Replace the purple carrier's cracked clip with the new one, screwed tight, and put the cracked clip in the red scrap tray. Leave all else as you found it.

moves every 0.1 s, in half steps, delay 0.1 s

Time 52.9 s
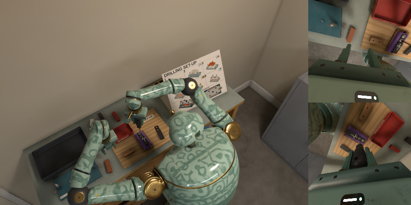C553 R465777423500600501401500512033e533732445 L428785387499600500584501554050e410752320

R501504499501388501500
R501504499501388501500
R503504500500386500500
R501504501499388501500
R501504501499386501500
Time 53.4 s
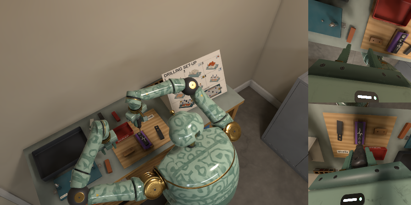C553 R465777423500600501442501419033e533731445 L427785387499600500584501554050e410752320

R500504500500388500500
R500504500500388500500
R500504500500386500500
R500504500499386501500
R500504500499388501500
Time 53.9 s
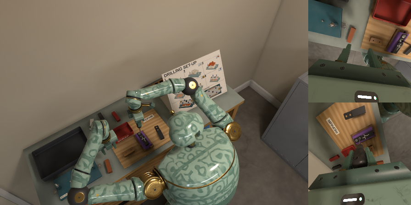C553 R465777424500600501544501410033e533731445 L428785387499600500584501554050e410752320

R500504500500388500500
R500504500500388500500
R500504500500388500500
R501504499500386500500
R500504497500394500500
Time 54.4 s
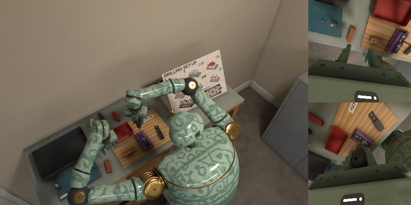C553 R465777424500600501600500495033e533731445 L428785387499600500584501554050e410752320

R501504499500436500500
R501504499500478500500
hold
R500504500
R500502500499500499500
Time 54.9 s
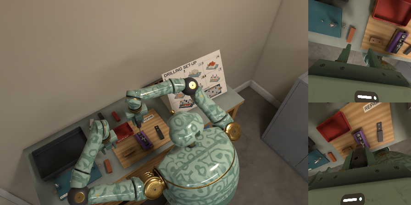C553 R465777423500600501594500534033e533731445 L428785387499600500584501554050e410752320

R500498500
R501494499500504500500
R501494499500526500500
R503496500500554500500
R503498500499584499500
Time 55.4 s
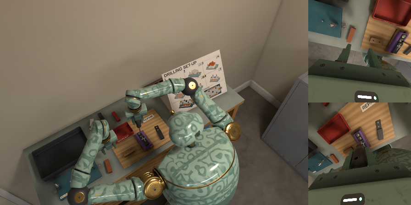C553 R465776423500600501598500520033e533731445 L427785387499600500584501554050e410752320

R503498500499606499500
R503498500501614499500
R501498499501616499500
R501500499500618500500
R501500499500616500500
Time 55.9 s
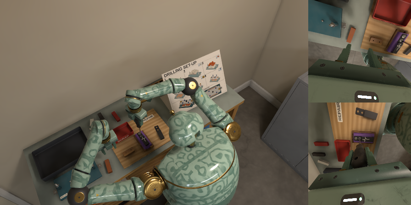C553 R465776423500600501568501427033e533730444 L427785387499600500584501554050e410752320

R503498500499616499500e497506506
R501498499499616499500
R501498499499616499500
R501498499501616499500
R500498497501618499500
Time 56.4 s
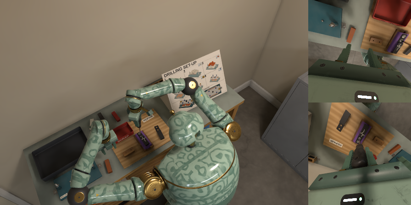C553 R465776423500600500464500407033e533731445 L427785387499600500584501554050e410751320

R501500496499618499500
R500500497499618499500
R500498500499616499500
R500498500500616497500
R501498499500618497500
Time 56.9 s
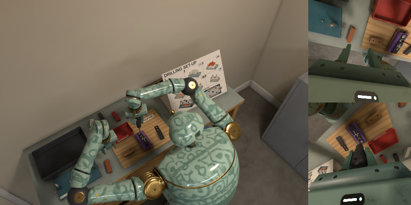C553 R465776423500600500400500492033e533731445 L427785387499600500584501554050e410751320

R500498497501618499500
R499498499500618500500
R500500500499618499500e497508506
R500500500499608499500
R500504500500566500500
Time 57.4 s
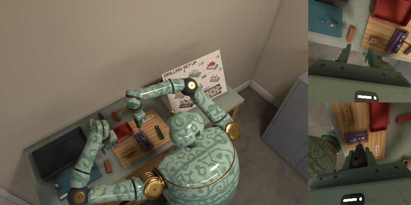C553 R465776423500600500450500586033e532732445 L427785387499600500584501554050e410751320

R501506499500516500500
R501506499500456500500
R501504499501410501500
R501504499501390501500
R503504500500386500500
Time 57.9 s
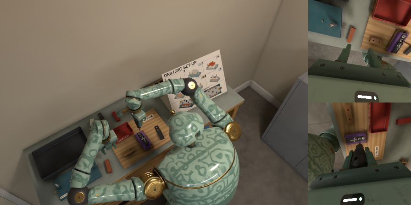C553 R465777423500600501429499571033e532732446 L428785387499600500584501554050e410751320

R503504500500384500500
R503504500500386503500
R503504500500386503500
R501504499501386501500
R500504500501386501500
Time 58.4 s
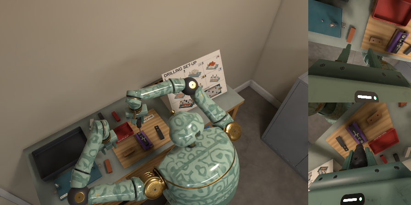C553 R465777423500600501404500471033e533732446 L428785387499600500584501554050e410751320

R500504500500384500500
R501504501499386501500
R503504500500386503500
R501504499501386501500
R500504500500386500500
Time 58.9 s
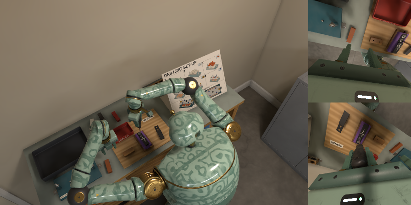C553 R465776423499600501480501402033e533731446 L428785387499600500584501554050e410751320

R499504501500386500500
R500504500499386501500
R500504500499386501500
R500504500500386500500
R500504500501384501500
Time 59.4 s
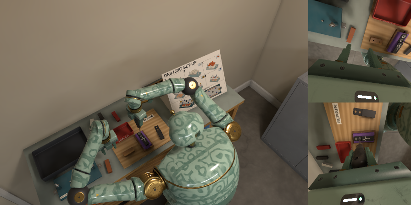C553 R465776424500600501576500435033e533731445 L428785387499600500584501554050e410751320

R501504499500386503500
R500504500500386500500
R499504499500392500500
R500504497500432500500
R501504499500476500500
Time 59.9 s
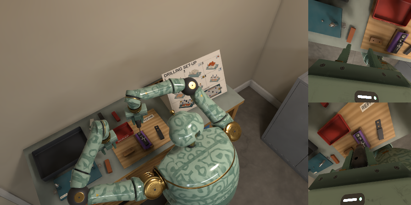C553 R464776424500600501596500530033e533731445 L427785387499600500584501554050e410751320

hold
hold
R501498499
R501494499500502500500
R501494499500524500500
R501496499500554500500
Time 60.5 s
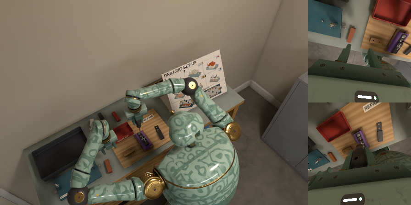C553 R465776424500600501594500533033e533731445 L427785387499600500584501554050e410751320

R503498500499584499500
R503500500499606499500
R503500500501616499500
R503498500501616499500
R501498499500616500500
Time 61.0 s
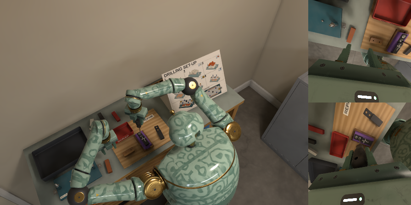C553 R465776424500600501588500453033e533730445 L427785387499600500584501554050e410751320

R501498499499616499500
R501498499499616499500e499506504
R501498499500616500500
R501500499500618500500
R501498499500618497500
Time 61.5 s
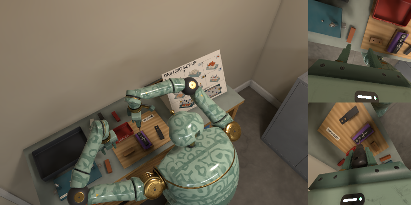C553 R465776423500600501497501400033e533731445 L427785387499600500584501554050e410751320

R500498497500616497500
R500500497500616500500
R500500497500618500500
R501498499499618499500
R500498500499616499500
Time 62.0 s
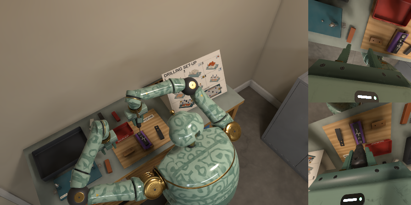C553 R465776423500600501408500460033e533731445 L428785387499600500584501554050e410751320

R500498500499616499500
R500498500500618497500
R500500497500618497500e496508501
R499500499500618500500
R500500500499610499500
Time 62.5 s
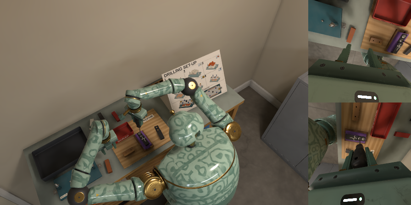C553 R465776423500600501424500565033e532731445 L427785387499600500584501554050e410751320

R501502501499568499500
R501506499500514500500
R501504499501456501500
R501504499501410501500
R501504499500388500500
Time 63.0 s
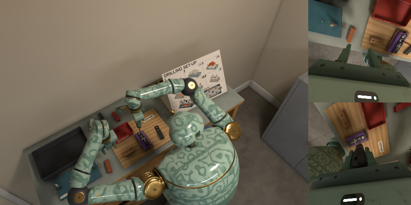C553 R465776423500600501454499589033e532732446 L428785387499600500584501554050e410751320

R501504499501384501500
R501504499500386503500
R503504500499386501500
R501504499501386501500
R501504499501384501500
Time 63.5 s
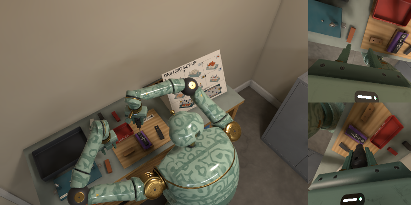C553 R465776423500600500400500504033e533732445 L428785387499600500584501554050e410751320

R500504500500384500500
R501504501499386501500
R501504501500386503500
R500504500500384503500
R500504500501384501500
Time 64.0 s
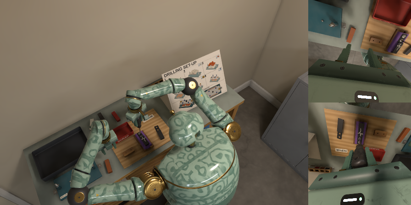C553 R465776423500600501449501414033e533731445 L428785387499600500584501554050e410751320

R500504500501386501500
R500504500499386501500
R500504500499386501500
R500504500499384501500
R499504499501386501500
